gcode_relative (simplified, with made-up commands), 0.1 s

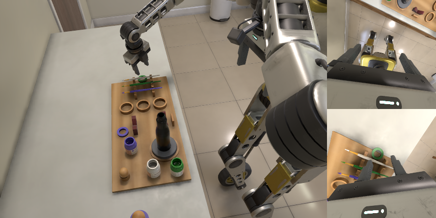R 414 -459 89, -13 -21 -97, -82 -53 23, 52. L 214 28 371, 0 0 -100, 0 -100 0, 110. Base. Camera 535 413 763, -16 -66 -74, -96 29 -5

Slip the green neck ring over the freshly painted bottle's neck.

T1 G91 G1 X-0.5 Y-2.0 Z0.3 A1.0 B-0.9 C-3.9 S51.7
